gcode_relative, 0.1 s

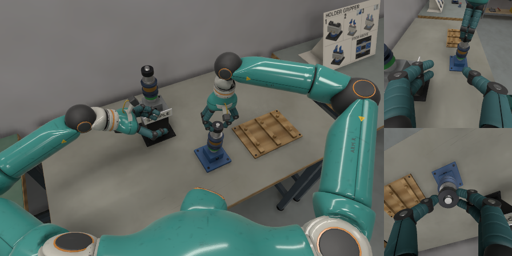R 440 -94 200, -1 0 -100, -7 100 0, 32, tips 0 -25 145, 12 23 146, -12 24 146. L 429 100 232, 35 -77 -53, -91 -42 0, 54, tips 0 36 146, 12 -34 146, -12 -35 147. Base. Camera -65 40 824, 62 -6 -78, -6 -100 3

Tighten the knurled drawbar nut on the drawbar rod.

T1 G91 G1 X0.0 Y0.0 Z0.0 A0.0 B-0.2 C5.3 S32.6
T1 M100 (thumb) 0.0 -3.9 0.6
T1 M100 (index) 0.0 3.0 0.5
T1 M100 (middle) 0.0 3.0 0.5
T2 G91 G1 X0.0 Y0.0 Z0.0 A0.0 B0.0 C0.0 S54.0
